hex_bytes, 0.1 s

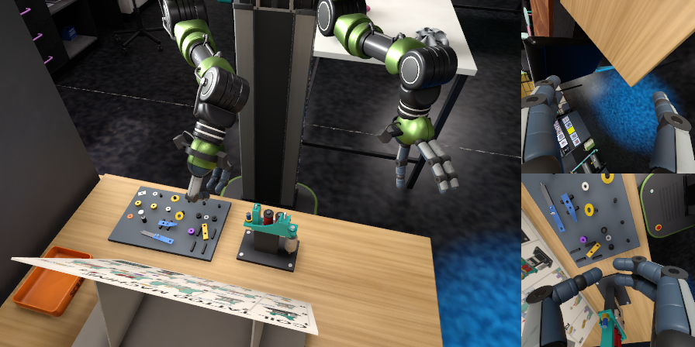R -107 577 491, -2 100 -6, 50 6 87, 14, tips 0 -16 129, 12 14 131, -12 15 130. L 342 525 480, 20 72 -66, -21 70 69, 126, tips 0 75 145, 12 -74 147, -12 -74 147. Base. Camera 1533, 1 72 69, 100 -1 0

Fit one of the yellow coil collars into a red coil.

91480D8957F2801800E47800800800800800800800800800800800800800800800000800800800800800800800800800800800800
